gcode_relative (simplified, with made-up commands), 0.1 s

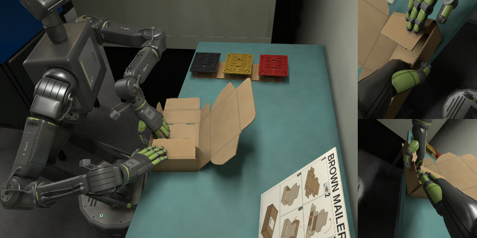R 312 -388 902, 10 16 -98, 50 85 19, 30, tips 56 104 75, 27 144 97, 4 153 103, -18 145 97, -40 123 85. L 309 -191 883, -23 18 -96, -87 41 28, 23, tips 60 -73 91, 21 -103 125, 4 -119 122, -12 -107 122, -29 -105 102. Base. Camera 539 -938 1690, -10 71 -69, 99 4 -11

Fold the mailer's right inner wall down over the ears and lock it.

T1 G91 G1 X-0.2 Y-0.2 Z0.3 A0.0 B0.0 C0.0 S27.1
T2 G91 G1 X0.0 Y0.0 Z0.0 A0.0 B0.0 C0.0 S20.3
T2 M100 (thumb) -0.8 0.9 -0.1
